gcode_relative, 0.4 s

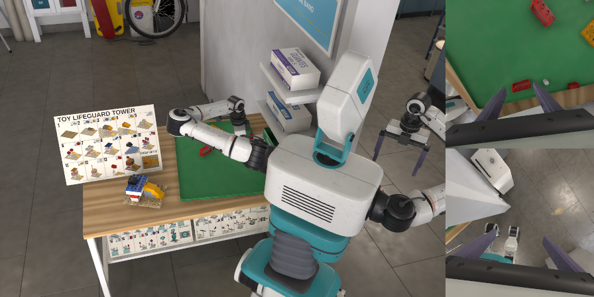R 330 -174 303, 0 0 -100, 0 -100 0, 128. L 324 438 84, 11 -15 -98, 81 58 0, 74. Base. Camera -912 -221 1246, 65 41 -64, 54 -84 2

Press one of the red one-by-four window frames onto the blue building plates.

T2 G91 G1 X12.9 Y-13.5 Z-8.9 A-0.8 B-0.1 C7.1 S74.3
